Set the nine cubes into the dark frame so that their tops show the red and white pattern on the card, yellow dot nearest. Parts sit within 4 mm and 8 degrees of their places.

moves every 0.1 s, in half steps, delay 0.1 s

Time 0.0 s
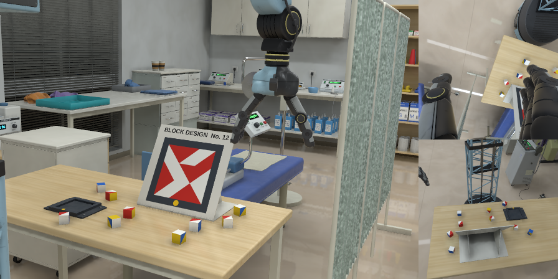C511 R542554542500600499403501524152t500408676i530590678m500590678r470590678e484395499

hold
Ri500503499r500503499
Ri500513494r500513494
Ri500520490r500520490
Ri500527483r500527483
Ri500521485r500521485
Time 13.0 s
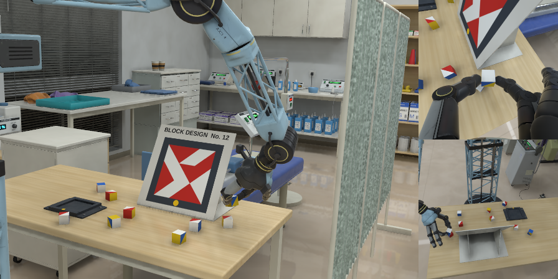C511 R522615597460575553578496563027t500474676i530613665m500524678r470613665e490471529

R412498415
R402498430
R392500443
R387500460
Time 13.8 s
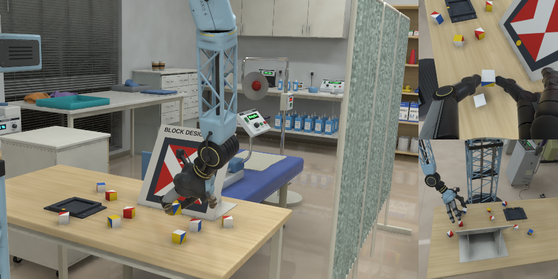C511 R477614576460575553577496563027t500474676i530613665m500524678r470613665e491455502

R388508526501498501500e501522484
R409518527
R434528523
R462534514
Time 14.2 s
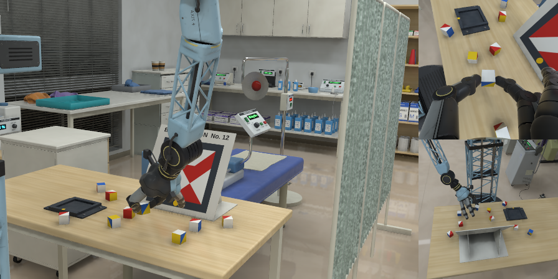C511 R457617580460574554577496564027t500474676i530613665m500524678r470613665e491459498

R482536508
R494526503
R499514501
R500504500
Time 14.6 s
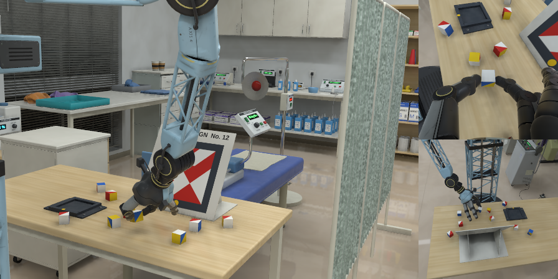C511 R452624582459574554577496564027t500474676i530613665m500524678r470613665e491468497

hold
hold
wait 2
R501502499506502505500t500503499i500498502m500495499r500498502
R503506497513502509500t500504499i500496503r500496503
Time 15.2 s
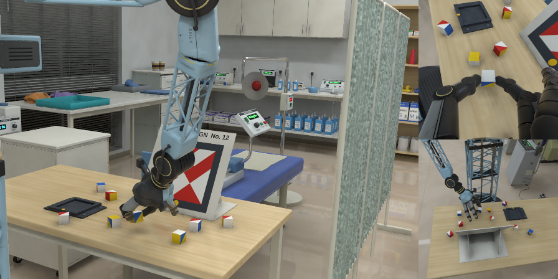C511 R452624582459574554577496564027t500474676i530613665m500524678r470613665e491468497

R506510497519502515500i500494504r500494504
R504510498522502518500i500495503m500494499r500495503
R504508498519502515500i500496502r500496502
R501506499513502509500
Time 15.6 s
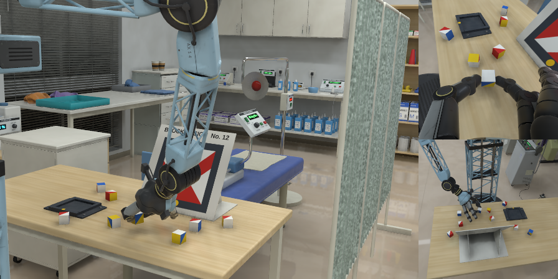C511 R453625582453563562578496562026t500474676i530608669m500523678r470608669e491477491

R500502500i500498501r500498501
R500500500503500503500
R500500500501500501500
R500500500
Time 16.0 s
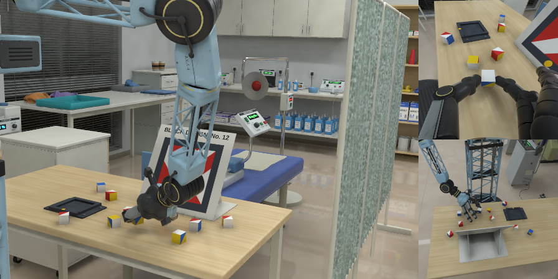C511 R453626582451557566579496562026t500474676i530606670m500523679r470606670e490482488

R500500500
R500504500
R497508500499502499500
R497508500
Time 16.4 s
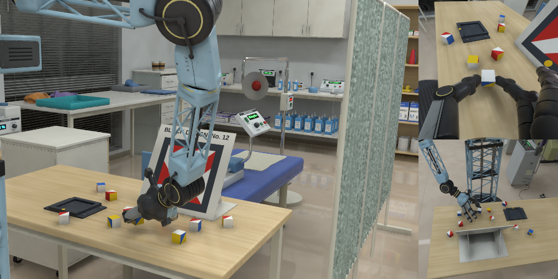C511 R453626582451556566579496562026t500474676i530605670m500523679r470605670e490483488

R500508500
R500510500
R500510500
R500508500
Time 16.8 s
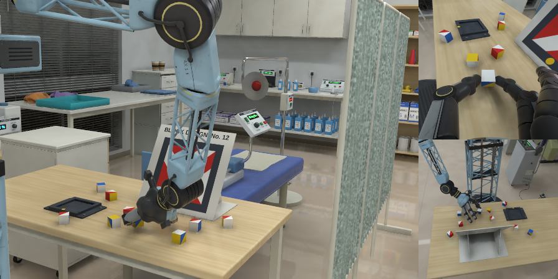C511 R453628582451557566579496561026t500474676i530605670m500523679r470605670e489484488

R500508500
hold
hold
hold
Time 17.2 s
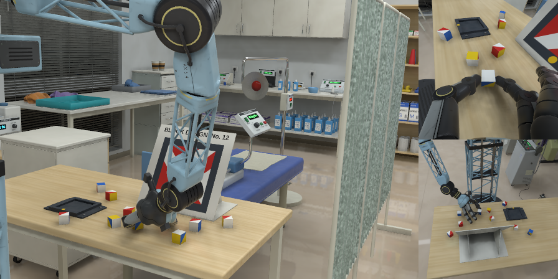C511 R453630582451557566579496561026t500474676i530605670m500523679r470605670e489486488

R500502500t500502499m500497499
R500504500t500501500m500499500
Rt500499500m500501500
Rt500499500
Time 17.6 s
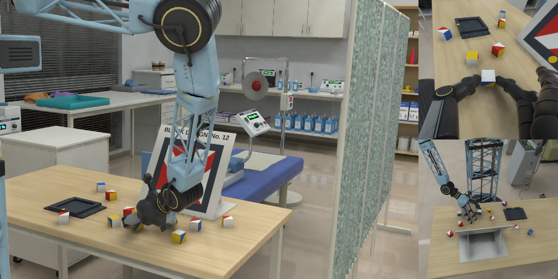C511 R453630582452557566579496561027t500473676i530605670m500524679r470605670e489486488

R500502500500500500500t500498500m500501500
Rm500501500
R500500500t500495500i500501499m500505500r500501499
Rt500496500i500510494r500507496
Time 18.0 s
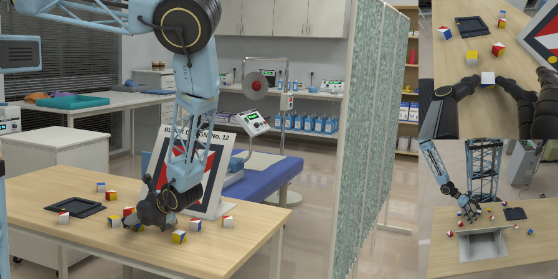C511 R453631582452557567579495561030t500472676i530605670m500525679r470605670e489487487

Ri500512492m500504499r500514491
Rt500499500i500512492r500515490
R500496500i500510492r500512490
R500490500i500507494r500506495
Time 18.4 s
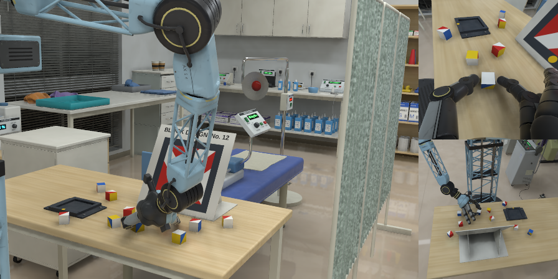C511 R453631582452557566579496561038t500468676i530618662m500530678r470620661e489486488

R499476501i500505496r500503497
R499462501499500499500t500498500m500502500
R499456501494500495500t500497500
R497456503485500489500
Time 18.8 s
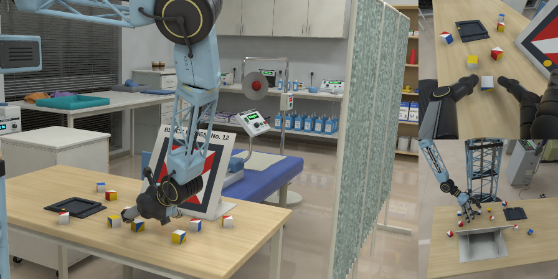C511 R453625582452558566579496561040t500467676i530625657m500531678r470624657e490482487

R495466506474500478500
R493478510462500467500
R490488510455498463500
R489492512453498462500
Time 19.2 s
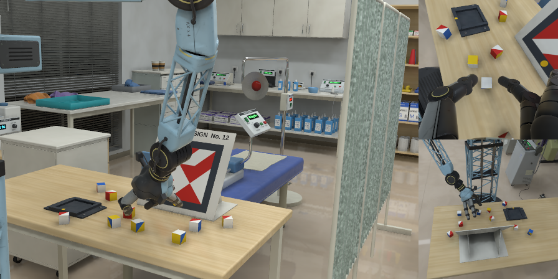C511 R452619583465578552579494561043t500465676i530625657m500532678r470624657e491465493

R491494513453498462500e497434626
R490496510456500462500
R489498509455498463500e490478619
R490498510456498465500e487502614
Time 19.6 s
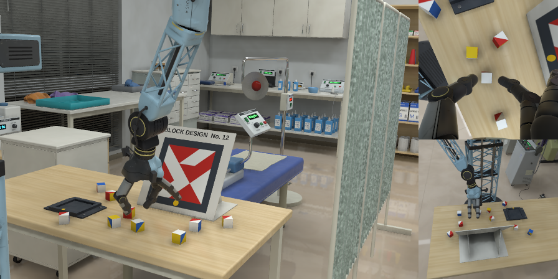C511 R451618585486595527577493563043t500465676i530625657m500532678r470624657e490452516

R491498513459498467500e486512605
R490502510462500470500e477514621
R492502509464500469500e465512640
R490504510464498469500
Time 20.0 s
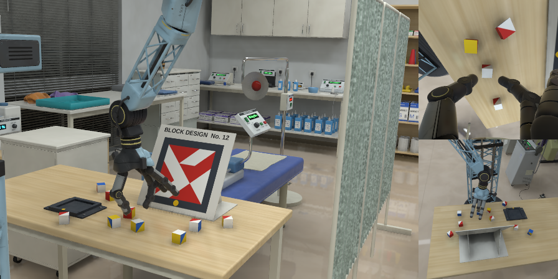C511 R450618586509600500575493566043t500465676i530625657m500532678r470624657e487454539

R490504510462498470500
R493506510462500470500
R492508512461500469500e435544631
R489510512461498469500
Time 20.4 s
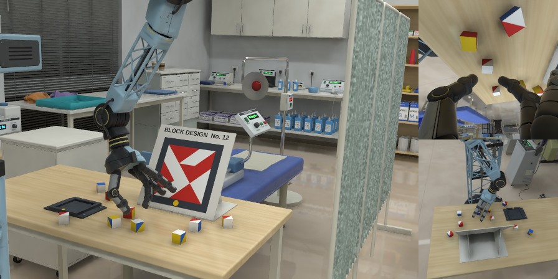C511 R449618588533590472573494568043t500465676i530625657m500532678r470624657e477457568

R492514509464498471500
R495514506474500478500
R496512504484500485500
hold
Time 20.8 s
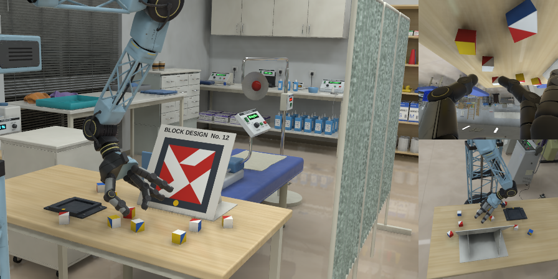C511 R448620589548575454572496569043t500465676i530625657m500532678r470624657e464467588

hold
hold
hold
R500502500
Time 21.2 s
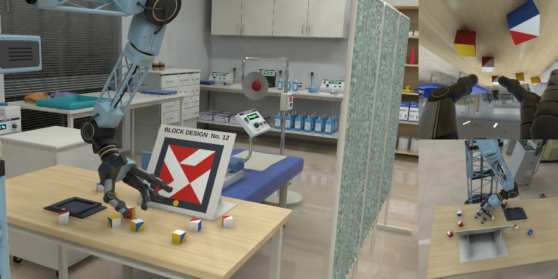C511 R448621589550573453572495569043t500465676i530625657m500532678r470624657e461469591

hold
hold
hold
R503504497499502501500
R504510496499504501500
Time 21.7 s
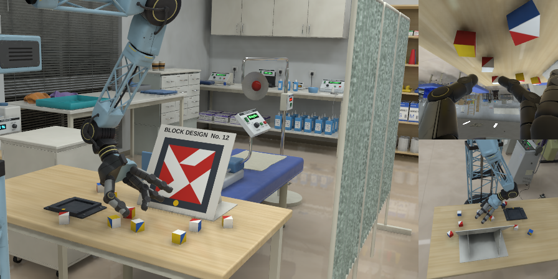C511 R448621589550573453572496569043t500465676i530625657m500532678r470624657e461470591

R503520494500504500500
R501526496t500502500m500498500
R500530497t500503499m500497499r500500501
R500528500t500504499i500496503m500495499r500495505
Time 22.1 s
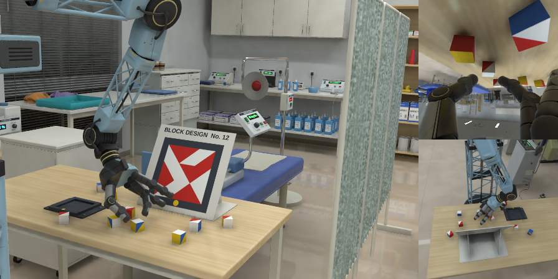C511 R449626588548573452574496568042t500466676i530625657m500531678r470624657e461473591

R500524500t500503500i500500499m500498500r500499500
R500518500t500502500i500500499m500498500
R500510500t500503499i500496504m500496499r500499501
R500506500t500502500i500502499m500499500r500505496
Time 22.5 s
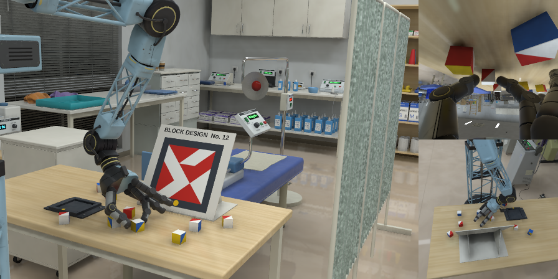C511 R449630588548573452574496568036t500469676i530623658m500528677r470620661e460478592

Rt500504501m500497501
Rt500503501
Rt500504501m500496501
Rt500505500m500495500
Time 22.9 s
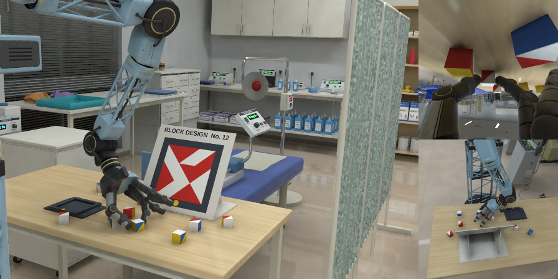C511 R449631588548573452574496568029t500473676i530624658m500525678r470623659e460478592

Rt500501500m500499500
Rt500503499i500499500m500495498r500500499
Rt500504498i500496503m500493497r500497503
Rt500505498i500495504m500492498r500495504
Ri500497503m500493498r500496503
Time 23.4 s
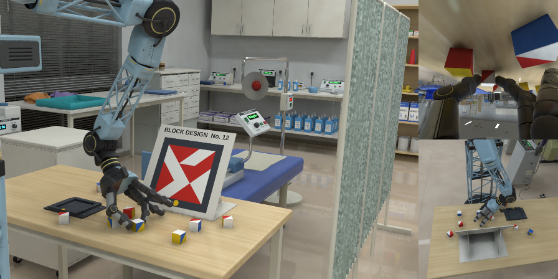C511 R449631588548573452574496568026t500474676i530617663m500523678r470620661e460478592

Ri500499501r500496503
Rr500494504
Ri500499500r500494504
R500494500i500499501r500494504e503498497
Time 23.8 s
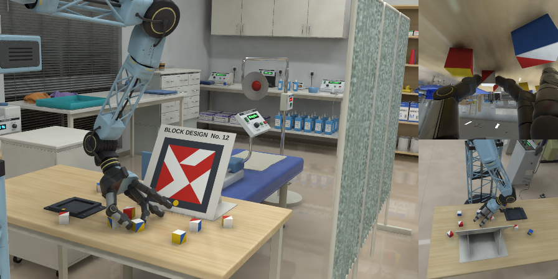C511 R449631588548573452574496568026t500474676i530615665m500523678r470613666e460478592

R500486500r500494504e507490493
R499466501501504499500i500496502r500495503e507476493
R493446504504506496500i500499501e504454498
R483434512509514487500i500498501r500498501e496448504
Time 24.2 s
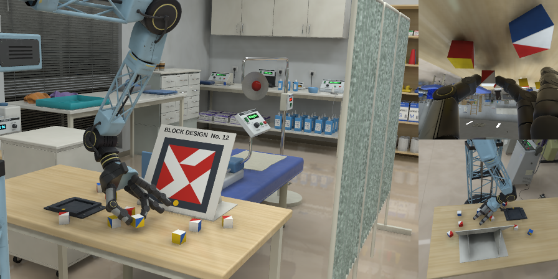C511 R449626588548573452575495566026t500474676i530611668m500523678r470607670e461476591

R471432519518526478500i500497502e489452512
R460446528527538468500i500500499e478470523
R452468534533544462500e470496532
R446480537535548459500e464508538
